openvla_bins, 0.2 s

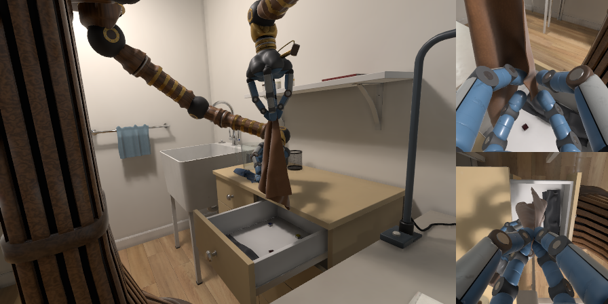R 137 -114 680, 14 99 6, -95 11 28, 1, tips 0 -8 180, 11 3 183, 0 12 181, -11 -1 183. L 124 77 772, -36 52 -77, -79 -61 -4, 26, tips 0 21 179, 22 0 179, 0 -24 179, -23 0 179. Base. Camera 494, -7 -98 -18

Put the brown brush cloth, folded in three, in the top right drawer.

128 128 128 128 128 128 0 128 128 128 128 128 128 128 128 128 128 128 128 128 128 128 128 128 128 23 128 125 128 124 128 128 128 131 128 130 128 128 128 128 128
